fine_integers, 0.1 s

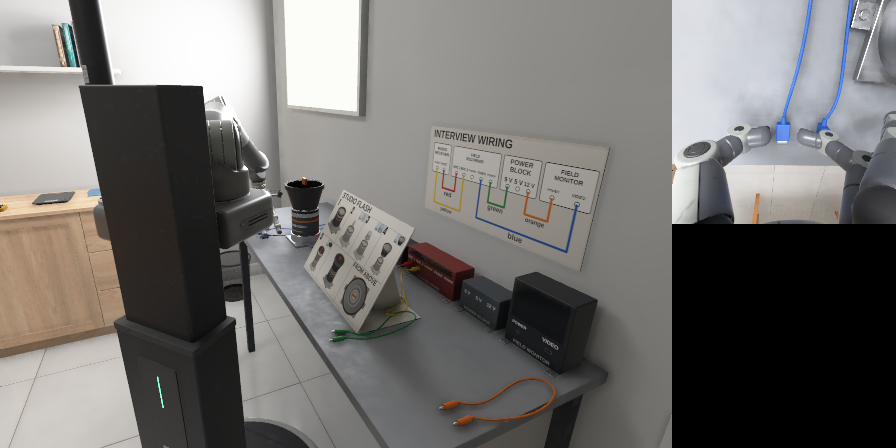R 670 332 23, -4 -7 -100, -59 -80 8, 30, tips 0 -28 158, 30 125 157, 0 26 160, -30 125 157. Base. Camera -583 -602 579, 86 40 -33, 43 -90 1
66982,33188,2299,29087,-9613,-182,3039,0,-2752,15750,3034,12482,15668,0,2617,15969,-3034,12468,15693,0,0,0

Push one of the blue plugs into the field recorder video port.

66909,33238,1278,29042,-9585,37,3077,0,-2745,15743,3034,12488,15662,0,2685,15976,-3034,12423,15650,1,0,0
